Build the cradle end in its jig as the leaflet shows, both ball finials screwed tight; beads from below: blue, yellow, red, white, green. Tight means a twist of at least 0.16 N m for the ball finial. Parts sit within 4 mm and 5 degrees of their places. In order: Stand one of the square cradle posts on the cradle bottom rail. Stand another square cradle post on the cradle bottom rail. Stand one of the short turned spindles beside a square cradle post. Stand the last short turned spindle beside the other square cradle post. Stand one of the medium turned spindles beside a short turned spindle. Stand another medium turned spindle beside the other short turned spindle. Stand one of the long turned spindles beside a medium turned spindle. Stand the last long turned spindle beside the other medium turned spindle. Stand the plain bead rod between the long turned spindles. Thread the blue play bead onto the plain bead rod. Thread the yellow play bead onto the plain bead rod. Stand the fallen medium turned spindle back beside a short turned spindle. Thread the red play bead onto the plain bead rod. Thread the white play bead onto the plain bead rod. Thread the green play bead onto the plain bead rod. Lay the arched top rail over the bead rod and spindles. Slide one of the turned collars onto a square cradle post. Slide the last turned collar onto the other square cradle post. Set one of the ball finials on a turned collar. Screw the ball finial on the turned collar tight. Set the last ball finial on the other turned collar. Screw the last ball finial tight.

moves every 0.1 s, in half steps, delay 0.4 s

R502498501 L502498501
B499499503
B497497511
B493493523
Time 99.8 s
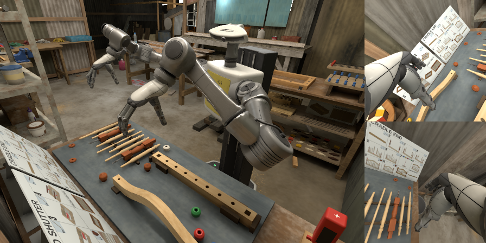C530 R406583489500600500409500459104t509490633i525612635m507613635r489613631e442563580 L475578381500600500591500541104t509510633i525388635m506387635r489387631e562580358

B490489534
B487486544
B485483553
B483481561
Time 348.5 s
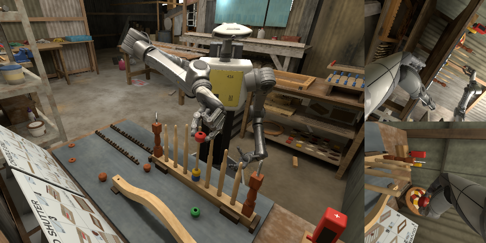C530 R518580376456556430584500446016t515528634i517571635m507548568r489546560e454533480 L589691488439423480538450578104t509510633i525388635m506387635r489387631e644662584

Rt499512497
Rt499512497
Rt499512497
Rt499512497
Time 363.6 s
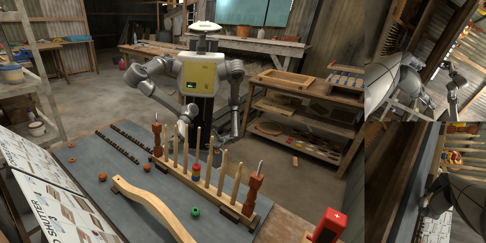C530 R486650452421556474532500405016t515526634i517569635m507547575r489544566e443574502 L558691532439423480538450578104t509510633i525388635m506387635r489387631e614662628

R540406471500484500500t501513497m500500497r500501498e509440508
R539406463500482500500t501513497m500501498r500501498e508442510
R541410457500480500500t501513497m500501498r500501499e507446511
R541414450498476499500t501513497m500501499r500501499e504452512
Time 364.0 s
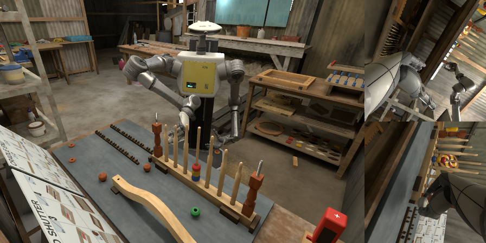C530 R491634448423556469537500407016t515526634i517569635m507547571r489545562e444563503 L558691532439423480538450578104t509510633i525388635m506387635r489387631e614662628

R539416444498474499500t501513497e501460513
R539418442498474499500t501513497e503464511
R540420440498472499500t501513497e505468510
R540420440500472500500t501513497
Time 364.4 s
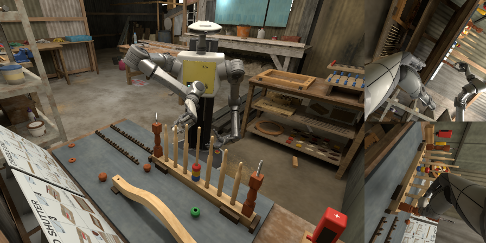C530 R501614438429556458551500414016t515526634i517569635m507548568r489546560e446551505 L558691532439423480538450578104t509510633i525388635m506387635r489387631e614662628

R538422439500472500500t501513497
R534426439498474499500t501513497
R527436439499476497500t501513497
R517450440499478497500t501513497e513494499
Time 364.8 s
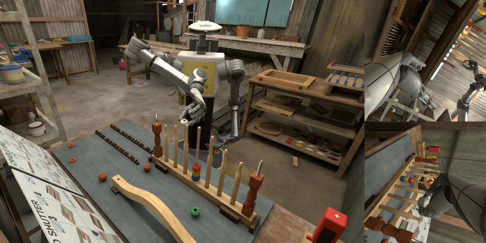C530 R510597424438556445567501426016t515526634i517569635m507548568r489546560e448543507 L558691532439423480538450578104t509510633i525388635m506387635r489387631e614662628

R508462439498482499500t501513497e515500495
R501476442498486499500t501513497e517508492
R499488445498488499500
R501496453
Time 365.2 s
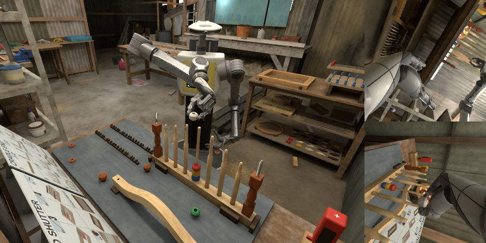C530 R517583409449556435579501439016t515526634i517569635m507548568r489546560e451540507 L558691532439423480538450578104t509510633i525388635m506387635r489387631e614662628

R506502464498496499500
R508504476
R505502489
R502500497
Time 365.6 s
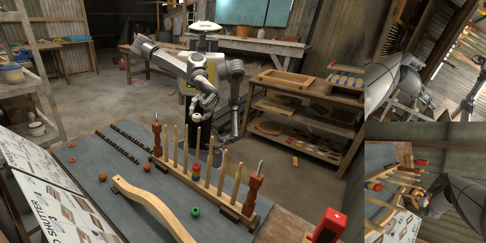C530 R518579397455556431584500445016t515526634i517569635m507548568r489546560e456541505 L558691532439423480538450578104t509510633i525388635m506387635r489387631e614662628

hold
hold
hold
hold
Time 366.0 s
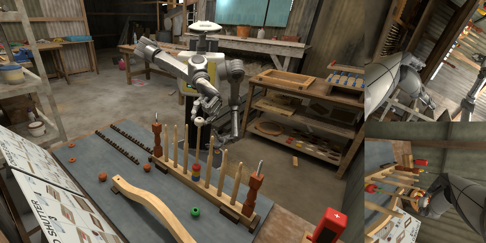C530 R520580393456556430584500446016t515526634i517569635m507548568r489546560e459544504 L558691532439423480538450578104t509510633i525388635m506387635r489387631e614662628

hold
hold
R496498502
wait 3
R498498503t501511498i501490498
R500500504t501509498i501492498
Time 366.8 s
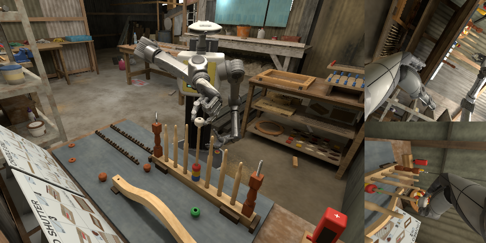C530 R519580393456556430584500446016t515526634i517569635m507548568r489546560e459544504 L558691532439423480538450578104t509510633i525388635m506387635r489387631e614662628

R500506504t501508498i501493498
R500514504r500500501
R498522503t501507499i501494499m499500501
R498528503t501506499m499500502r500499502
R499534502
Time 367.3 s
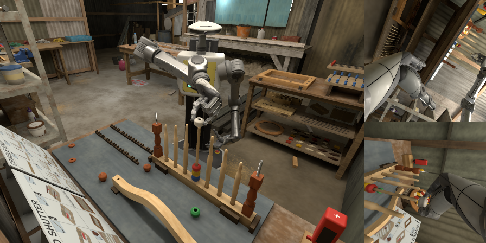C530 R519581393456556430584500446017t515526634i516570636m507548568r489546560e459544504 L558691532439423480538450578104t509510633i525388635m506387635r489387631e614662628

R501538503m500500502r500499502
R501550503i500494498e498528492
R499560502t501505499m500500502
R498576503r500500501
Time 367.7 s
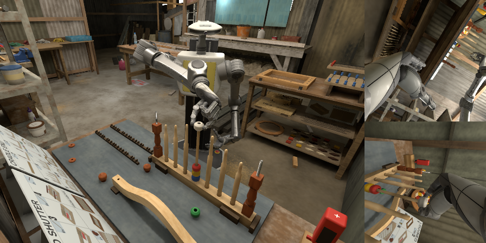C530 R519586393455556430584500446017t515526634i517571636m507548569r489546562e458548503 L558691532439423480538450578104t509510633i525388635m506387635r489387631e614662628

R496584502
R497584501
R499580502e504554490
R500564504e504542493
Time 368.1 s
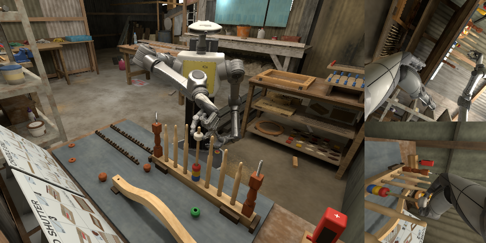C530 R519599393455556430584500446017t515526634i516570635m507548571r489545563e457557500 L558691532439423480538450578104t509510633i525388635m506387635r489387631e614662628

R498544503e500538496
R498528503
R499516502t501504500i501496500
Rt500501500i500499500
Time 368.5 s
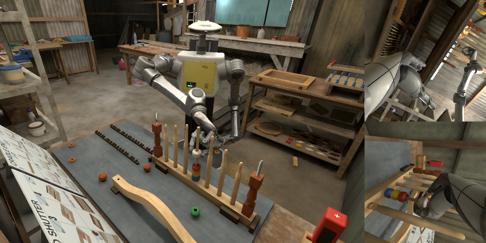C530 R519617393455556430584500446017t515526634i516570635m507548571r489545564e456569498 L558691532439423480538450578104t509510633i525388635m506387635r489387631e614662628

Rt500499500i500500499
Ri500500499
Rt500499500i500501500
Rt500499500
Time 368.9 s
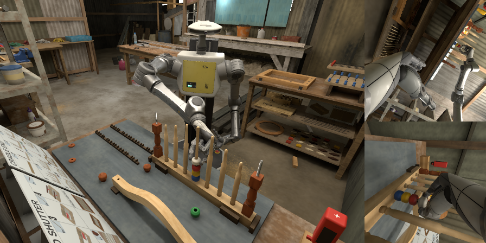C530 R519623393455556430584500446017t515526634i516571636m507548571r489545564e456573498 L558691532439423480538450578104t509510633i525388635m506387635r489387631e614662628

Rt500497500i500503500
Rt500498500i500504500m500499502r500499502
Rt500499500i500504500m500498504r500499504
Rt500501500i500503500m500498504r500499505
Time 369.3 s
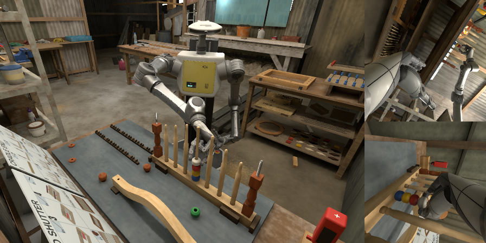C530 R519623393456556430584500446020t514524634i516572635m507548572r489545564e456573498 L558691532439423480538450578104t509510633i525388635m506387635r489387631e614662628

Rm500499504r500499505
Rt500501500m500501504
hold
hold
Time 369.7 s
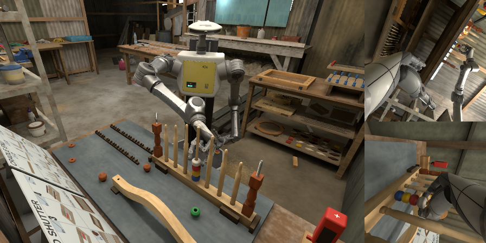C530 R519623393456556430584500446023t514523634i516576635m507546575r489544567e456573498 L558691532439423480538450578104t509510633i525388635m506387635r489387631e614662628

R500498504m500501501
R501498506
R504496509m500500501
R506494513
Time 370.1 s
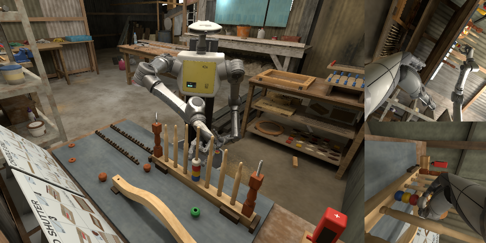C530 R519623393455556430584500446023t514524634i517578635m507547579r489543571e456573498 L558691532439423480538450578104t509510633i525388635m506387635r489387631e614662628

R512490522
R519484533t500498500i500502500
R522474544502498501500t499496500i499504500
R517462548502494501500i500504500
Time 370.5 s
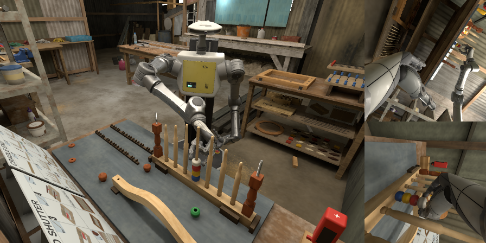C530 R520623394456556430584500446023t514524634i517578635m507547580r489543571e456572498 L558691532439423480538450578104t509510633i525388635m506387635r489387631e614662628

R501440540503486499500e469444516
R488420535504480500500i500501500e462424523
R476406530506476501500
R471398527507474500500
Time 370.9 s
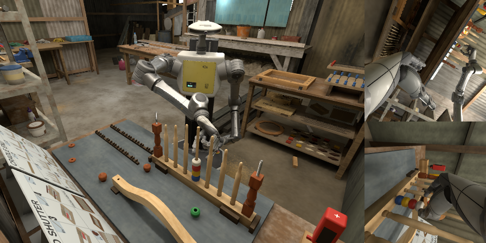C530 R524619402456556430585500447027t514521634i516581635m507547580r489543571e454567499 L558691532439423480538450578104t509510633i525388635m506387635r489387631e614662628

R471398524508472498500
R468404525509472501500
R464420527509470501500e486392560
R464438527510470499500e506388563
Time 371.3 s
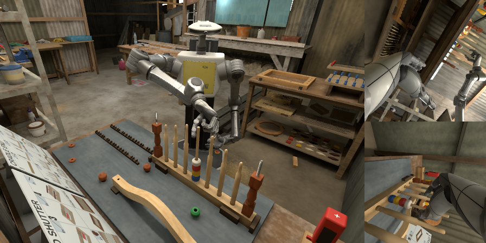C530 R522601409467558425592502462029t513520634i516582635m507547580r489543571e443550506 L558691532439423480538450578104t509510633i525388635m506387635r489387631e614662628

R464458524510474499500e520404555
R467474519507480500500e504450535
R469486519506480501500e460514511
R464492527509472501500
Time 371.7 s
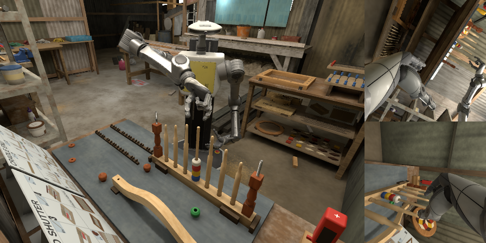C530 R516583414484563424599504483029t513520634i516582635m507547580r489543571e439528519 L558691532439423480538450578104t509510633i525388635m506387635r489387631e614662628

R450496530512466500500
R445496532512466500500
R448496534511464502500
R451496533511464502500
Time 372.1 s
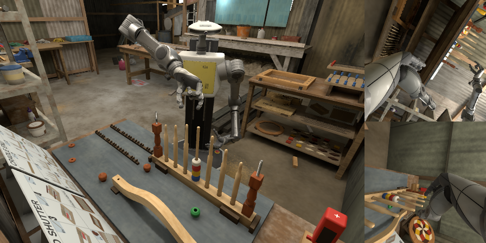C530 R510578418498566425600505501029t513520634i516582635m507547580r489543571e431529523 L558691532439423480538450578104t509510633i525388635m506387635r489387631e614662628

R450496530512464500500e483544494
R451498526512466500500e494532491
R455498526511468502500e499524490
R466498521509476501500
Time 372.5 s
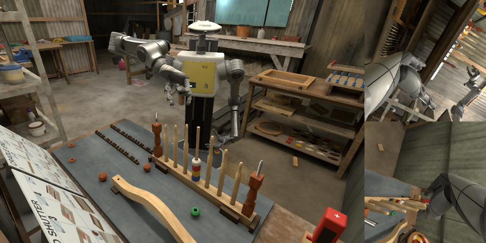C530 R499577425517571432596504528029t513520634i516582635m507547580r489543571e419545522 L558691532439423480538450578104t509510633i525388635m506387635r489387631e614662628

R477500514507484500500
R489500507
R498500503503498502500
hold
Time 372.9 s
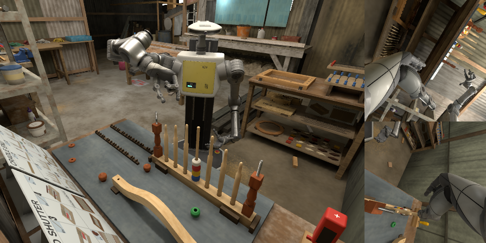C530 R490576431533575442586501551029t513520634i516582635m507547580r489543571e417550522 L558691532439423480538450578104t509510633i525388635m506387635r489387631e614662628

hold
hold
hold
R502500501
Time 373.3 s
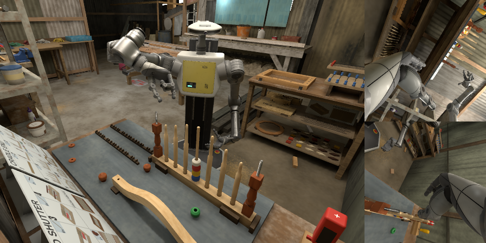C530 R488577433536577446583500555029t513520634i516582635m507547580r489543571e418550521 L558691532439423480538450578104t509510633i525388635m506387635r489387631e614662628

hold
hold
hold
B502501500
B508505500
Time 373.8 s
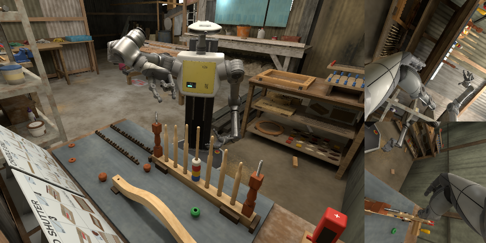C530 R488577432535577447583500555029t513520634i516582635m507547580r489543571e418551521 L558691532439423480538450578104t509510633i525388635m506387635r489387631e614662628

B517511500
B527518499
B536524499
B544528500
B549531500
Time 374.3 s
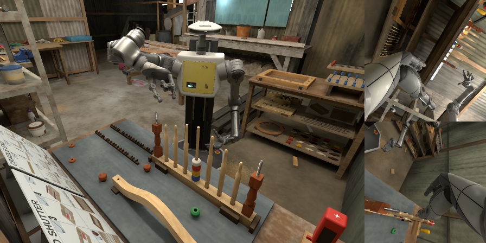C530 R488576431535577446584500555029t513520634i516582635m507547580r489543571e419551517 L559691530439423480538450578104t509510633i525388635m506387635r489387631e615662624

B552533499
B554535499
B554535499
B552534500
